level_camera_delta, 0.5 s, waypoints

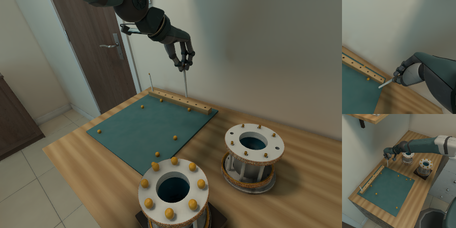R 11 192 536, 11 99 10, 75 -14 65, 0, tips 15 41 125, 21 56 125, 4 54 125. Base. Camera 425, -7 57 82, 99 13 0

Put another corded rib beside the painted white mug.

R592464336500532500500t500502500i500499500m500499500 B500500500
